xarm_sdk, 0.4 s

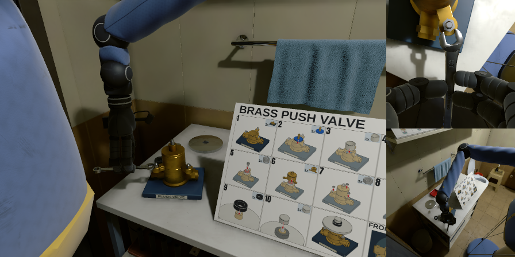R 549 129 885, -13 -4 -99, -90 -41 13, 6, tips 0 -16 158, 15 13 161, -15 13 160. Camera 69 -281 1276, 84 36 -42, 37 -93 -4
arm.set_servo_cartesian([549.0, 129.2, 885.0, 172.3, 0.9, -65.7])
arm.set_gripper_position(34)
arm.move_thumb(0.0, -15.8, 158.3)
arm.move_index(15.2, 12.8, 160.7)
arm.move_middle(-15.2, 12.6, 160.3)

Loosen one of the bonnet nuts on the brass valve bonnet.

arm.set_servo_cartesian([548.6, 127.3, 885.7, 172.3, 0.8, -65.7])
arm.set_gripper_position(0)
arm.move_thumb(0.0, -11.8, 156.0)
arm.move_index(15.2, 9.7, 159.1)
arm.move_middle(-15.2, 8.6, 158.2)
